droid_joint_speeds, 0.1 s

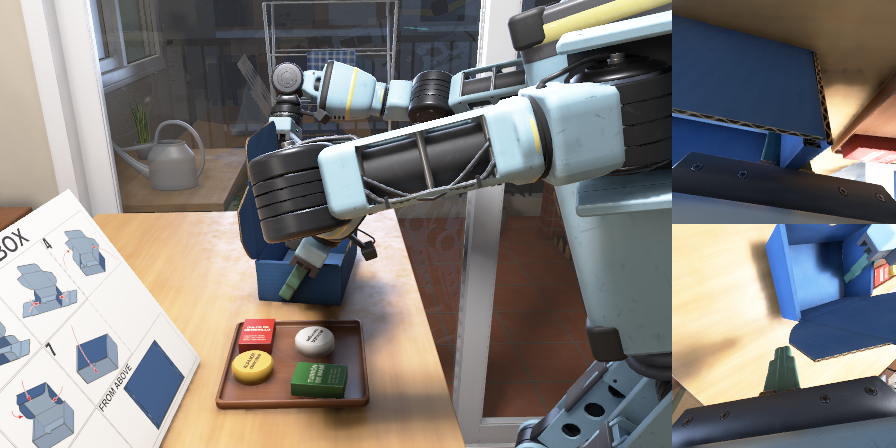R joints 90 12 -43 42 70 -98 8, 640 -150 135, -9 41 -91, -21 88 42, 0. L joints 96 25 -105 105 42 -80 104, 506 103 25, 49 12 -86, -22 98 1, 9. Torso joints 461. Base. Camera 87 892 496, 36 -86 -37, -93 -38 -1

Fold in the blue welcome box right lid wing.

[-0.45, 0.40, 0.08, 1.28, -0.03, 0.01, 0.60, 1.00, 0.00, -0.01, 0.00, 0.00, 0.00, -0.01, 0.00, 0.96, 0.000, 0.000, 0.000, 0.00]
